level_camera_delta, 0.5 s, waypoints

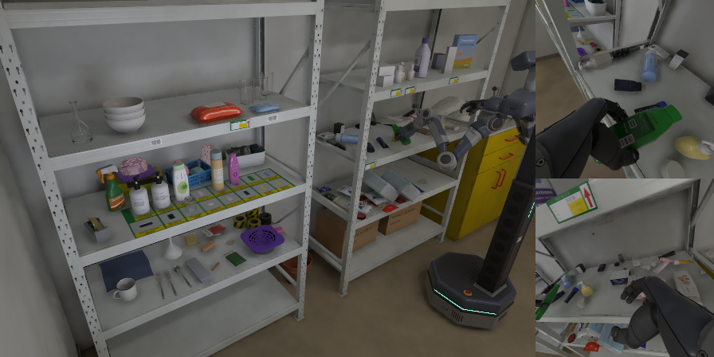R 1297 731 2306, -74 60 -31, -40 -2 92, 50, tips 15 14 124, 23 79 125, 6 80 125, -10 40 66, -21 39 60. L 845 835 2145, 12 74 66, 93 -32 20, 50, tips 15 -12 125, 23 -78 125, 7 -77 125, -10 -43 56, -22 -41 51. Base. Camera 942, 0 47 88, 100 0 0

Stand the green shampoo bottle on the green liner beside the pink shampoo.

R440519523512449523499t500500500i500500500m500500499r500500500l500500500 L661488554532558490486t504460489i498521495m499520494r500500500l501501501 B500500500
